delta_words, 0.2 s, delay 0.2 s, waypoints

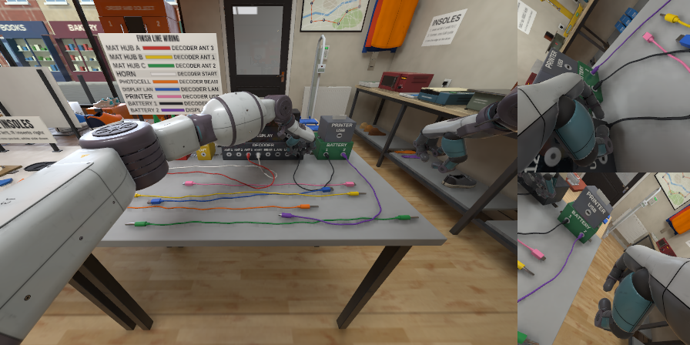R 498 253 432, 25 96 9, 0 -10 100, 6, tips 24 39 133, 26 77 136, 8 55 93. L 176 348 686, -1 94 33, -99 4 -13, 4, tips 24 -40 133, 26 -77 135, 8 -54 93. Base. Head 0 33. Camera 397, 0 55 84, 100 0 0

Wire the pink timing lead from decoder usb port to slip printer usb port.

R right 0 tipaway 0t500500500i500500499m500500500 L left 1 up 41 near 7 tipaway 11 ccw 1 open 2t500502500i500500500m500500500 B500500500
